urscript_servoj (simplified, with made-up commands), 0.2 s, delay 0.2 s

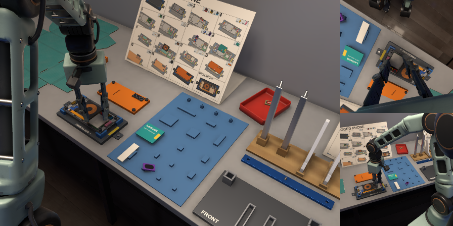R joints 3 18 23 114 -9 50 -4, 435 124 74, 0 0 -100, -49 87 0, 39. Torso joints 346. Base. Camera -87 -291 671, 68 25 -68, 36 -93 1
servoj([0.0573, 0.3135, 0.4097, 1.9882, -0.1563, 0.8724, -0.0773])
rq_move(183)
set_torso([0.346])
set_base([0.000, 0.000, 0.0000])

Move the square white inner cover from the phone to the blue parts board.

servoj([0.0669, 0.3331, 0.4173, 1.9955, -0.1722, 0.8490, -0.0683])
rq_move(135)
set_base([0.000, 0.000, -0.0001])
